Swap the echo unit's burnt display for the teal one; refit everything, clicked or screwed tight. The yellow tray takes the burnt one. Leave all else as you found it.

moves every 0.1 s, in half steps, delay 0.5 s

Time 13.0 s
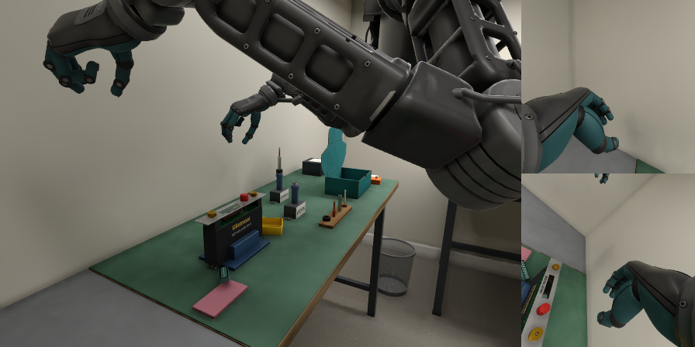C514 R485529475470595513415480451036t515521625i524572625m506572625r490540566e582520538 L441492368471571565596523518033t515477624i524429626m506430625r490460566e555510325

R506502498
R500500500
hold
hold
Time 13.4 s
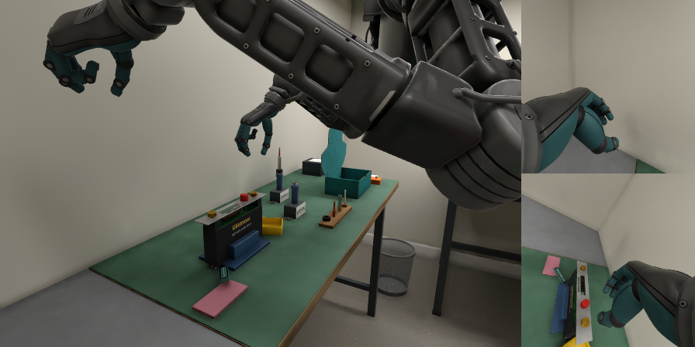C514 R497536470496600502409497458036t515521625i524572625m506572625r490540566e582522536 L441492368471571565596523518033t515477624i524429626m506430625r490460566e555510325

R494508496 L502506506496504500500
R489520493 L505514514492512503500
R479538488 L510524527486522503500
R473552482 L513536541478532504500
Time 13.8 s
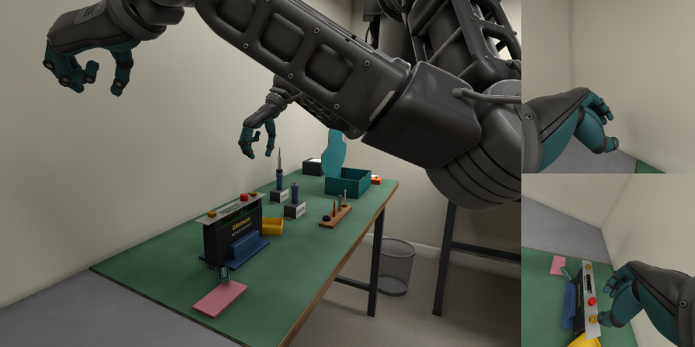C514 R499537469500600500409500459036t515521625i524572625m506572625r490540566e582522536 L441492368471571565596523518033t515477624i524429626m506430625r490460566e555510325

R466560479498500500500 L518548553470542506500
R468558480 L523556562466550507500
R477544486 L525562568464554507500
R485526491 L526562570465556509500
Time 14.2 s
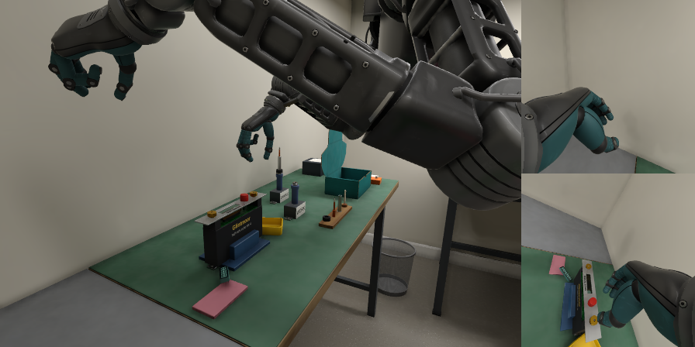C514 R497539468500600500409500459036t515521625i524572625m506572625r490540566e582522535 L442494370474573563596524511033t515477624i524429626m506430625r490460566e555510324

R492512497 L526562572465556509500
L526562572465554509500
L528562572465556509500
L530564572467556509500
